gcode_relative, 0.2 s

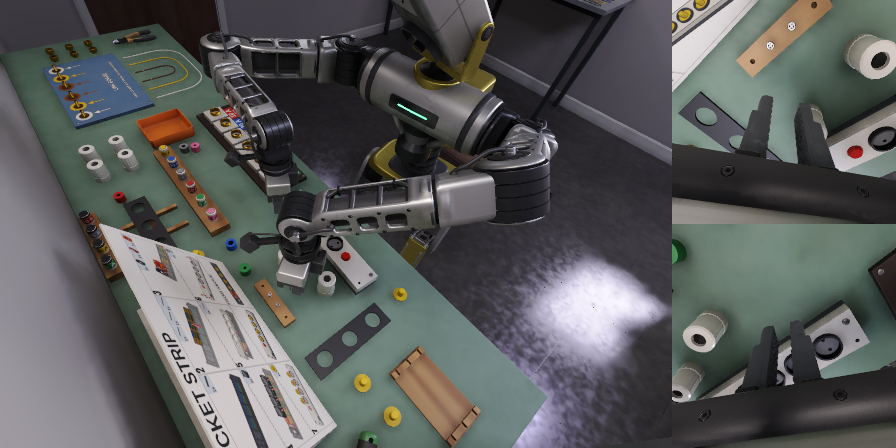R 380 -141 97, 0 0 -100, -61 -79 0, 13. L 489 34 94, 0 0 -100, -89 -45 0, 22. Base. Camera 720 251 696, -51 -34 -79, -64 76 9

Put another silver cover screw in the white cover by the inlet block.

T2 G91 G1 X12.4 Y-7.3 Z-0.6 A0.0 B0.0 C16.3 S22.5
